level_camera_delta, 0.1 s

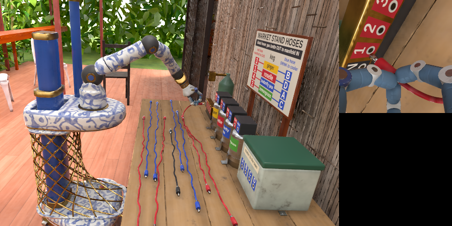R 227 535 1604, 62 78 4, -78 62 -4, 2, tips 0 -7 129, 10 3 133, -10 3 134. Base. Camera 606, 3 36 93, 100 -7 0

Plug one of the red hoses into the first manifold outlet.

R508510501500500500498t500502499i486495490m514494489 B500500500
